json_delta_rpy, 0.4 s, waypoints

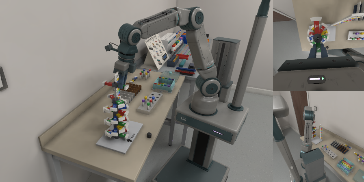R 523 -234 1115, 5 -17 -98, -96 -28 0, 14. Base. Camera 1112 292 1491, -71 -54 -46, -61 79 2

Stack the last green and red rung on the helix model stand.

{"arm": {"position": {"x": 0.0, "y": -0.2, "z": -41.1}, "rotation": {"roll": 0.1, "pitch": -0.3, "yaw": -0.9}, "grip": 0.00}}
